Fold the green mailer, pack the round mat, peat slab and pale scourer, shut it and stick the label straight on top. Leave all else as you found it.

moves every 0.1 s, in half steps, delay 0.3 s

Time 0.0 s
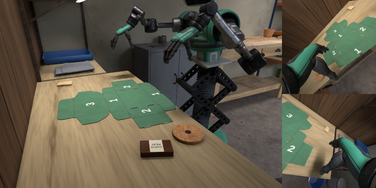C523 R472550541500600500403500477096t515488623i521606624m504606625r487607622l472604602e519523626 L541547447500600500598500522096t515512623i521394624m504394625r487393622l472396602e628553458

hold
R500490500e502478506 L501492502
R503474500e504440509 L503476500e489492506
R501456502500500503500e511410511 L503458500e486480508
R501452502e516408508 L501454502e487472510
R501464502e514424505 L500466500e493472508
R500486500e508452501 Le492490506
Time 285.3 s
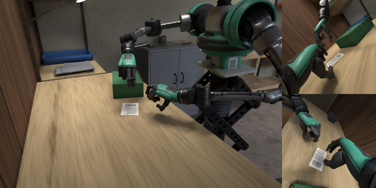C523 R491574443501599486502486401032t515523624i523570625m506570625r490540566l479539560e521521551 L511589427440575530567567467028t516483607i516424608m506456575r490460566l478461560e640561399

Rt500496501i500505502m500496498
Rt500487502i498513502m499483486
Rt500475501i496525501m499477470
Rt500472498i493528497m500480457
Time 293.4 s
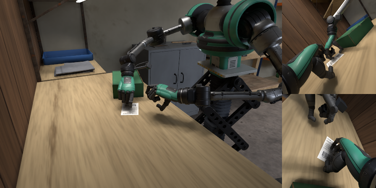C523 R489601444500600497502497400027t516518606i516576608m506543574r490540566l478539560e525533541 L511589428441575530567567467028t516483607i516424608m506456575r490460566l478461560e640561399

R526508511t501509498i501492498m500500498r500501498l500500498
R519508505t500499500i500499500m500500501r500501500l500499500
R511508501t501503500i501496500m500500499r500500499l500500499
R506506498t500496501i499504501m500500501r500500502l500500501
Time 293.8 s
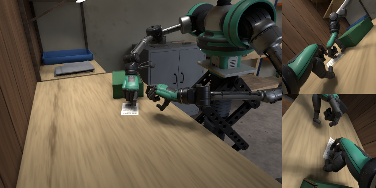C523 R494601447500600495503495400022t516521606i517572607m506543574r490540565l479539559e524531547 L511589428441575530567566466028t516483607i516424608m506456575r490460566l478461560e640561399

R505504496m500500501
R504502495i499504501r500500501
R504500495
R504500495
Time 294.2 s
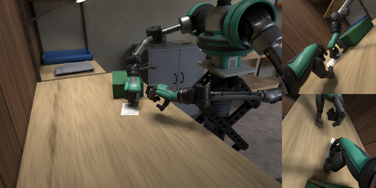C523 R496602447500600495502495400017t517524606i517569607m506543573r490540565l479539559e524532548 L511589428441575530567566467028t516483607i516424608m506456575r490460566l478461560e640561399

R504500495
R504498495497500500500
hold
hold
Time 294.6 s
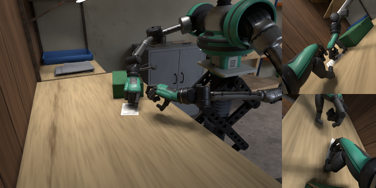C523 R496603446500600495502495400022t516521606i517573608m506543574r490540566l479539559e524532547 L511589428441575530567566466028t516483607i516424608m506456575r490460566l478461560e640561399

hold
R502496503503500500500t500497500i500503500
R502494506506500501500t500496500i500504500
R500494507506500501500
R502498509
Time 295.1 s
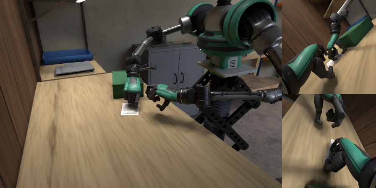C523 R496602445500600494502494400022t516521606i517573608m506543575r490540566l479539559e524533547 L511589428441575530567566466028t516483607i516424608m506456575r490460566l478461560e640561399

R500502507
R501506502
R503506498
R505502494
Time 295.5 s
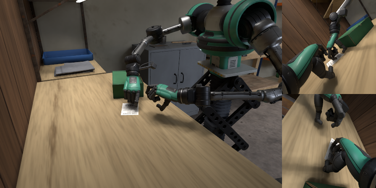C523 R495602446500600497503497400028t517517606i517576608m506543575r490540566l479539559e524531547 L511589428441575530567566467028t516483607i516424608m506456575r490460566l478461560e640561399

R505500494
R505500494
R504500495
R502500496t499500500
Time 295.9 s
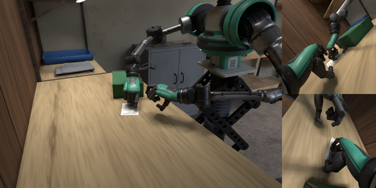C523 R495603446500600497502497400028t517517606i517577608m506543575r490540566l479539559e524532546 L511589428441575530567566467028t516483607i516424608m506456575r490460566l478461560e640561399

hold
hold
R504502495
R504500492498500501500
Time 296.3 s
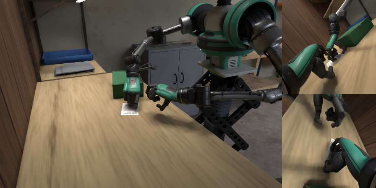C523 R495603445500600497502497400028t517517607i517577608m506543575r490540566l479539559e524532545 L511589428441575530567566466028t516483607i516424608m506456575r490460566l478461560e640561399

R504500492496500501500
R503500490t498502499
R504502489494500499500t498503499
R506502488494498499500t498504499
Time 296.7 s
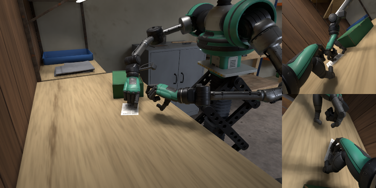C523 R495602444500600496502496400030t517515607i517577608m506543575r490540566l479539559e524532544 L511589428440575530567566466028t516483607i516424608m506456575r490460566l478461560e640561399

R506502488494498499500
R505502486496500501500t497506498
R505502486496500501500
Rt496507497
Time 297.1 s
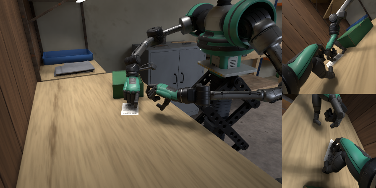C523 R495602444500600493502493400031t517514608i517577608m506543575r490540566l479539559e525533545 L511589428440575530567566466028t516483607i516424608m506456575r490460566l478461560e640561399

Rt496508497
hold
Rt496508496
Rt496509496
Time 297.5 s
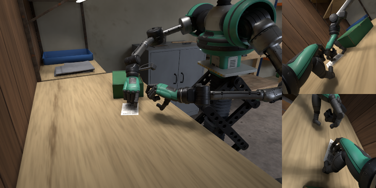C523 R495602444500600492502492400031t517515608i517577608m506543575r490540566l479539559e525533545 L511589428441575530567566466028t516483607i516424608m506456575r490460566l478461560e640561399

R505500486493498500500t495509496
R505498486490498500500
R503498485490500500500t495509495
R505498484493500500500
R505498484493500500500t494509495
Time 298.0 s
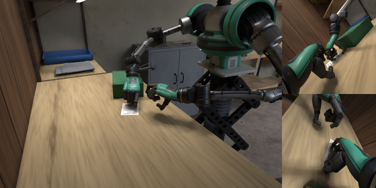C523 R495602444500600491502491400029t517516608i517577608m506543575r490540566l479539559e525534546 L511589429441575530567566466028t516483607i516424608m506456575r490460566l478461560e640561399

R505498484493498500500
Rt495509494
Rt495509494
hold
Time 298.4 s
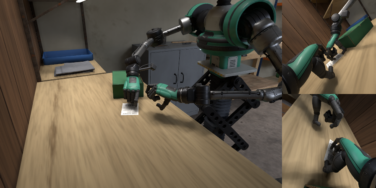C523 R495602444500599486501486401029t517516608i517577608m506543575r490540566l479539559e525535548 L511589429441575530567566466028t516483607i516424608m506456575r490460566l478461560e640561399

Rt494508494
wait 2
R503496480t494508493
Re503502480
hold
R503494480t494507493
hold
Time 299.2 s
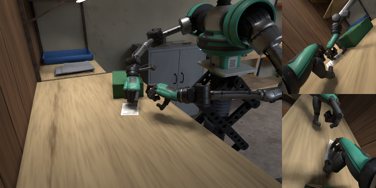C523 R495602445500599486502486401028t516518607i517577608m506543575r490540566l479539559e525536549 L511589429440575530567566466028t516483607i516424608m506456575r490460566l478461560e640561399

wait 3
R503492480t494506494
hold
hold
R504490479
hold
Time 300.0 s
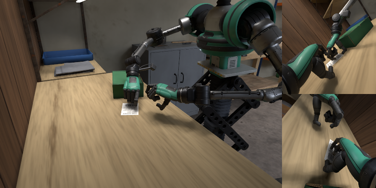C523 R495602445500599486502486401027t516518607i517577608m506543575r490540566l479539559e525535549 L511589429441575530567566466028t516483607i516424608m506456575r490460566l478461560e640561399

hold
R503490480
Rt494505495
hold
R503490480
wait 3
R504490482
hold
R504488482
hold
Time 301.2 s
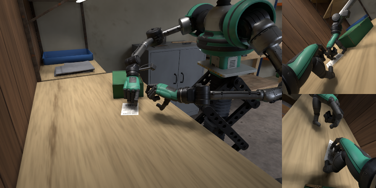C523 R495601445501599485502485401028t516517607i517577608m506543575r490540566l479539559e524535549 L511589428441575530567566466028t516483607i516424608m506456575r490460566l478461560e640561399

hold
hold
R502492483
R502496486
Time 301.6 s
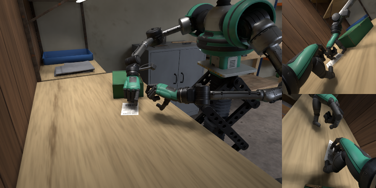C523 R495601445501599485502485401028t516517607i517577608m506543575r490540566l479539559e524534550 L511589428441575530567566466028t516483607i516424608m506456575r490460566l478461560e640561399

R501496489
R501494489
R501494489
R501494489t497503497
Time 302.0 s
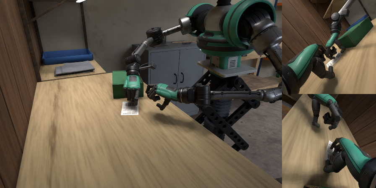C523 R495600444500599485502485401027t515518606i517577608m506543575r490540566l479539559e524534549 L511589428440575530567566466028t516483607i516424608m506456575r490460566l478461560e640561399

R501496492t497502498
hold
R501502494t498500499
Rt498499499
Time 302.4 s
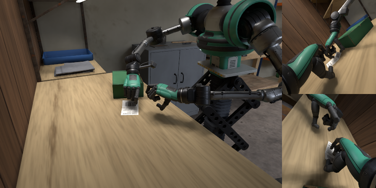C523 R495598444500599485502485401025t514520605i517577608m506543575r490540566l479539559e524533550 L511589428440575530567566466028t516483607i516424608m506456575r490460566l478461560e640561399

hold
Rt498498500
hold
R501502494t499498500
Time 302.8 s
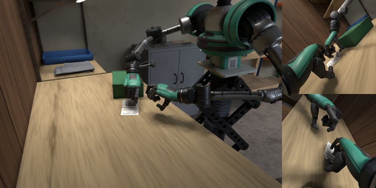C523 R495597443500599485502485401025t515521605i517577608m506543575r490540566l479539559e524533550 L511589428440575530567567466028t516483607i516424608m506456575r490460566l478461560e640561399

R501496492497500500500t499499499
R498492491494500499500
R496494491493500500500
R491496492493500500500t499500499
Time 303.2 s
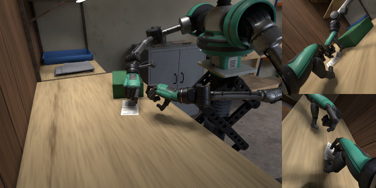C523 R495597443500599485502485401027t515518606i517577608m506543575r490540566l479539559e524533549 L511589428440575530567567466028t516483607i516424608m506456575r490460566l478461560e640561399

R487496493493500500500
R482498493493500500500
R481498495493500500500t496500499
R481500495493500500500t495500499
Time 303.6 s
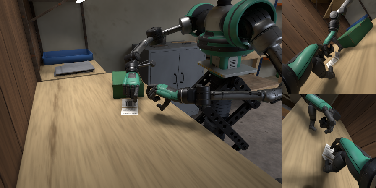C523 R495595442500598481502481402028t517517606i517577608m506543575r490540566l479539559e524534549 L512589428440575530567567466028t516483607i516424608m506456575r490460566l478461560e640561399

R482500493493500500500t494500499
R484500492490498500500
R488500491490498500500
R495496494492500499500t502499500
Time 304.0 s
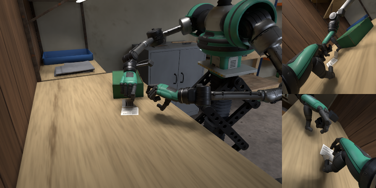C523 R492594440501597477502477403028t518517606i517577608m506543575r490540566l479539559e525535549 L512589428440575530567567467028t516483607i516424608m506456575r490460566l478461560e640561399

R501490494493500500500
R506494498494500502500
Rt501500500
R504498502
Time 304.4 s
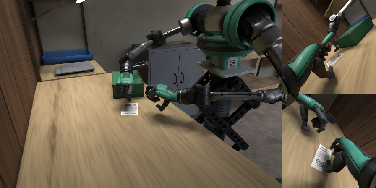C523 R488593438501596471502471404027t513518606i517577608m506543575r490540566l479539559e526538547 L511590427441575530567566467028t516483607i516424608m506456575r490460566l478461560e640561399

hold
hold
hold
hold
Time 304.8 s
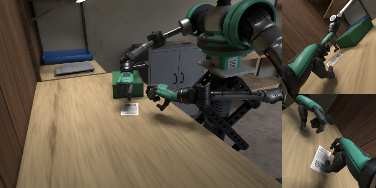C523 R488593437500595468503468405027t516518606i517577608m506543575r490540566l479539559e526539548 L512589428440575530567567466028t516483607i516424608m506456575r490460566l478461560e640561399

R507508512510500500500
R508516524520500500500
R506524531528500501500e492470483
R505528529530500500500
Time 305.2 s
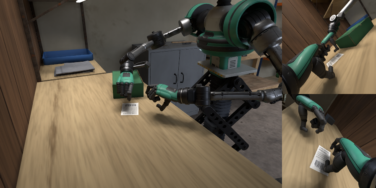C523 R488593437500595468503468405027t516518606i517577608m506543575r490540566l479539559e526539547 L511589428441575530567566467028t516483607i516424608m506456575r490460566l478461560e640561399

R504528522527500502500
R505526514521500501500
R503520508516500501500
R504514505510500500500
